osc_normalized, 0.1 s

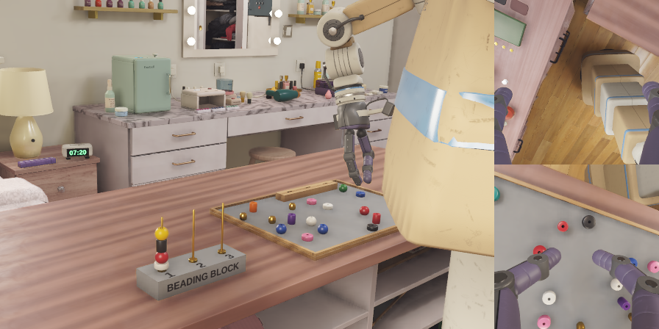R 233 -547 101, -27 21 -94, 22 96 15, 31, tips 0 -24 146, 0 24 147. L 453 280 307, 0 0 -100, 0 -100 0, 126, tips 0 75 146, 0 -74 147. Base. Camera 55 604 410, 33 -91 -25, -93 -35 4

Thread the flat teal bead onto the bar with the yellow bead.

[-0.087, -0.110, -0.037, -0.023, 0.061, -0.159, 0.51, 0.000, 0.000, 0.000, 0.000, 0.000, 0.000, 0.000, 0.000, 0.000, 0.000, 0.000, 0.000, -1.00, 0.000, 0.000, 0.000, 0.000, 0.000, 0.000, 0.000, 0.000, 0.000]
